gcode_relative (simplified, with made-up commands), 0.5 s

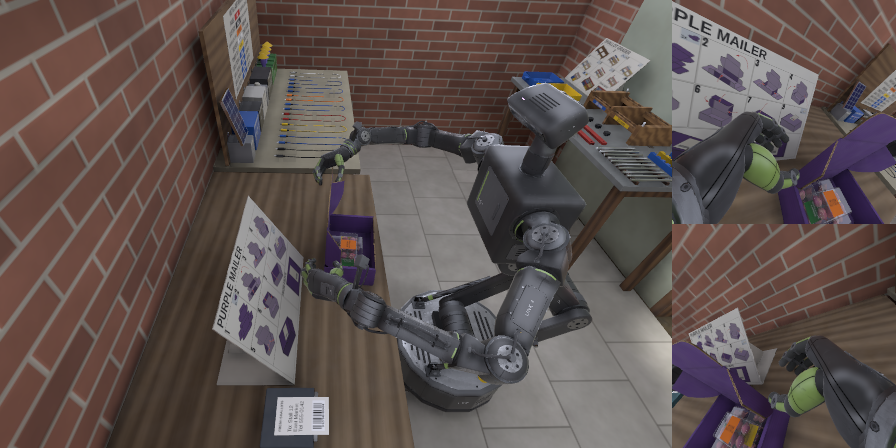R 578 -194 173, 5 91 -42, 100 -5 1, 43, tips 15 18 124, 21 76 125, 4 76 125, -13 77 122, -28 78 109. L 590 191 172, -4 -90 -42, -100 4 1, 44, tips 15 -17 124, 21 -76 125, 4 -76 125, -13 -76 122, -28 -79 109. Base. Camera 595 815 905, -4 -73 -68, -100 1 4

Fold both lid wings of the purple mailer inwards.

T1 G91 G1 X2.9 Y1.9 Z0.6 A0.2 B0.3 C1.7 S42.9
T2 G91 G1 X3.8 Y-1.3 Z0.3 A-0.1 B-0.5 C-1.7 S43.8
